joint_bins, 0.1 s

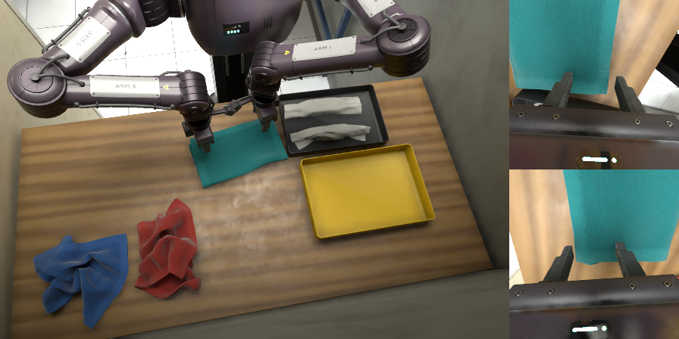R joints 99 51 -116 140 -74 -11 81, 282 -175 60, 0 0 -100, 99 10 0, 60. L joints 103 7 -114 128 -64 -3 124, 255 9 59, -1 -1 -100, -99 -11 1, 60. Torso joints 704. Base. Camera 723 -164 1012, -31 11 -94, 25 97 3

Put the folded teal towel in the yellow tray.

126 127 127 124 130 126 125 139 127 128 126 125 128 127 124 139 128 128 128 128
